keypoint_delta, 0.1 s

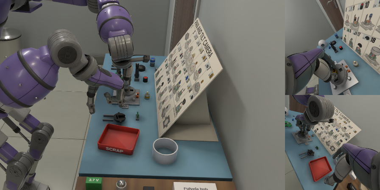R -71 480 663, 0 100 0, 91 1 42, 46, tips 15 5 124, 15 88 125, 7 44 74, -10 40 66. L -28 572 935, 1 100 -1, 0 -1 -100, 15, tips 15 -32 124, 23 -62 126, 7 -62 125, -10 -40 66. Base. Camera 633, 3 55 83, 100 -6 0

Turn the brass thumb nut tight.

R500500500t500500500i500500500m500500499r500500500 L502506499497500510498500494t500496500i500506500m500504500r500500500
